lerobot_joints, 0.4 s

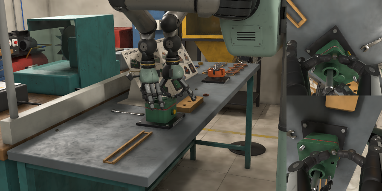R joints 95 25 -115 121 -68 -7 -9, 395 -99 93, 0 -1 -100, -98 -21 0, 14, tips 0 -18 129, 23 87 141, 0 14 130, -23 89 139. L joints 96 8 -115 98 -66 2 -41, 465 1 93, 1 0 -100, 76 -65 1, 14, tips 0 18 129, 23 -88 141, 0 -14 130, -23 -80 145. Torso joints 833. Base. Camera -183 1358 511, 43 -87 -25, -90 -44 -4
{"right_j1.pos": 95.3, "right_j2.pos": 25.0, "right_j3.pos": -115.1, "right_j4.pos": 120.7, "right_j5.pos": -68.2, "right_j6.pos": -7.4, "right_j7.pos": -9.0, "right_grip.pos": 11, "right_thumb_x.pos": 0.0, "right_thumb_y.pos": -18.2, "right_thumb_z.pos": 128.7, "right_index_x.pos": 23.0, "right_index_y.pos": 87.5, "right_index_z.pos": 141.0, "right_middle_x.pos": 0.0, "right_middle_y.pos": 13.6, "right_middle_z.pos": 130.2, "right_ring_x.pos": -23.0, "right_ring_y.pos": 89.1, "right_ring_z.pos": 139.1, "left_j1.pos": 96.1, "left_j2.pos": 7.8, "left_j3.pos": -114.8, "left_j4.pos": 98.4, "left_j5.pos": -65.7, "left_j6.pos": 1.6, "left_j7.pos": -40.9, "left_grip.pos": 11, "left_thumb_x.pos": 0.0, "left_thumb_y.pos": 17.5, "left_thumb_z.pos": 129.1, "left_index_x.pos": 23.0, "left_index_y.pos": -87.5, "left_index_z.pos": 140.7, "left_middle_x.pos": 0.0, "left_middle_y.pos": -13.7, "left_middle_z.pos": 130.1, "left_ring_x.pos": -23.0, "left_ring_y.pos": -80.3, "left_ring_z.pos": 145.2, "t1.pos": 832.6, "forward.pos": 0.0, "left.pos": 0.0, "turn_left.pos": 0.0}

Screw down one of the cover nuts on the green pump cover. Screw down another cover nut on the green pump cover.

{"right_j1.pos": 96.5, "right_j2.pos": 24.5, "right_j3.pos": -116.7, "right_j4.pos": 121.3, "right_j5.pos": -66.7, "right_j6.pos": -7.8, "right_j7.pos": -33.9, "right_grip.pos": 0, "right_thumb_x.pos": 0.0, "right_thumb_y.pos": -10.4, "right_thumb_z.pos": 125.7, "right_index_x.pos": 23.0, "right_index_y.pos": 100.5, "right_index_z.pos": 131.2, "right_middle_x.pos": 0.0, "right_middle_y.pos": 4.2, "right_middle_z.pos": 125.3, "right_ring_x.pos": -23.0, "right_ring_y.pos": 98.7, "right_ring_z.pos": 132.8, "left_j1.pos": 93.0, "left_j2.pos": 9.2, "left_j3.pos": -110.9, "left_j4.pos": 97.7, "left_j5.pos": -69.1, "left_j6.pos": -0.5, "left_j7.pos": -17.3, "left_grip.pos": 7, "left_thumb_x.pos": 0.0, "left_thumb_y.pos": 14.8, "left_thumb_z.pos": 129.1, "left_index_x.pos": 23.0, "left_index_y.pos": -103.0, "left_index_z.pos": 129.0, "left_middle_x.pos": 0.0, "left_middle_y.pos": -12.8, "left_middle_z.pos": 130.4, "left_ring_x.pos": -23.0, "left_ring_y.pos": -102.3, "left_ring_z.pos": 129.2, "t1.pos": 832.7, "forward.pos": 0.1, "left.pos": 0.1, "turn_left.pos": 0.0}
